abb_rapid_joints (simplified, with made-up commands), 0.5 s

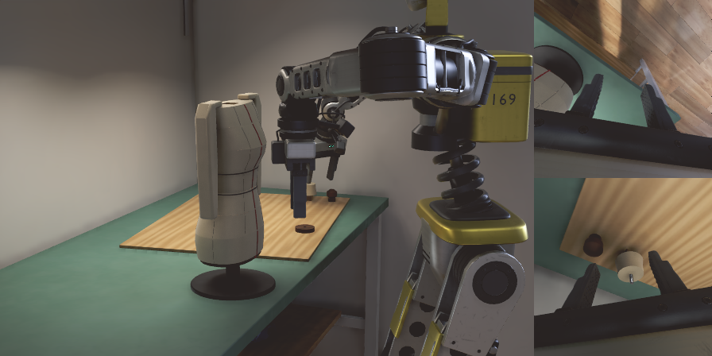R joints 69 114 -108 100 -105 41 -124, 191 -638 84, 14 -26 -96, 87 50 -1, 66. L joints 103 59 -107 133 -89 81 -107, 320 200 206, 0 0 -100, 0 100 0, 52. Torso joints 454. Base. Camera 428 1486 524, -4 -98 -20, -100 4 0
T_ROB_R: MoveAbsJ [68.7,114.3,-107.7,100.4,-105.5,41.4,-123.8], v10, fine, tool0;
T_ROB_R: g_MoveTo 66.3;
T_ROB_L: MoveAbsJ [102.7,58.6,-107.0,132.6,-89.1,81.0,-106.8], v10, fine, tool0;
T_ROB_L: g_MoveTo 52.1;
Set_torso [453.8];
Set_base [0.0,0.0,0.0];

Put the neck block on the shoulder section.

T_ROB_R: MoveAbsJ [70.9,99.4,-105.7,70.3,-74.2,58.4,-153.7], v300, fine, tool0;
T_ROB_L: MoveAbsJ [102.7,58.6,-107.0,132.7,-89.1,81.0,-106.7], v10, fine, tool0;
